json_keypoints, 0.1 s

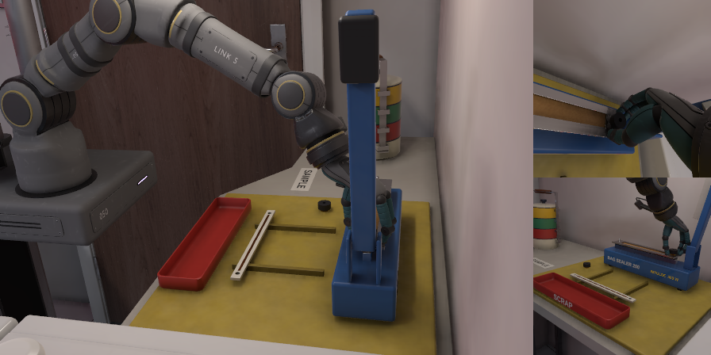R 655 -136 111, -2 2 -100, 87 -49 -3, 27, tips 12 20 104, 18 61 105, 3 59 105. Base. Camera 716 -824 491, -26 89 -39, 97 25 -7
{"arm": {"points": [657.4, -137.8, 230.7, 634.4, -124.3, 111.4, 675.2, -147.0, 110.1], "thumb": [12.1, 20.5, 104.2], "index": [18.0, 60.8, 104.9], "middle": [3.1, 58.7, 104.6]}, "base": [0.0, 0.0, 0.000]}

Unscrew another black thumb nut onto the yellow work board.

{"arm": {"points": [658.0, -136.0, 234.5, 648.3, -116.9, 114.6, 667.7, -154.7, 114.5], "thumb": [12.7, 23.5, 104.7], "index": [18.0, 57.9, 105.4], "middle": [3.1, 56.2, 105.5]}, "base": [-0.1, -0.1, 0.000]}
